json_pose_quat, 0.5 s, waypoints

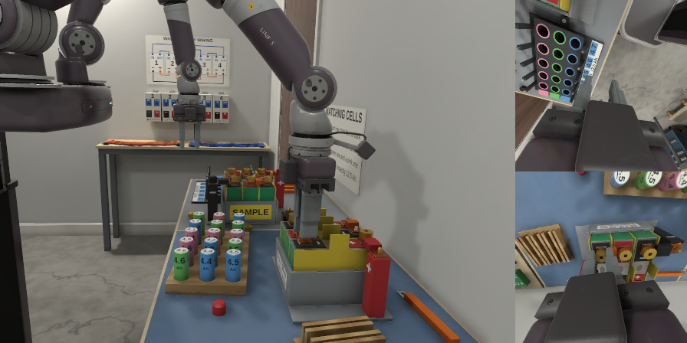R 538 -334 131, 0 0 -100, -7 100 0, 19. L 336 269 179, 0 0 -100, -99 -12 0, 34. Base. Camera 364 -890 349, 16 96 -21, 99 -15 3
{"right": {"position": [0.538, -0.334, 0.131], "rotation": [0.000, -0.037, 0.999, 0.000], "gripper": 0.019}, "left": {"position": [0.336, 0.269, 0.179], "rotation": [0.001, -0.748, 0.663, -0.001], "gripper": 0.034}, "base": [0.000, 0.000, 0.000]}

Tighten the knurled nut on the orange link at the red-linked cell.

{"right": {"rotation": [0.000, -0.030, 1.000, 0.000], "gripper": 0.034}}
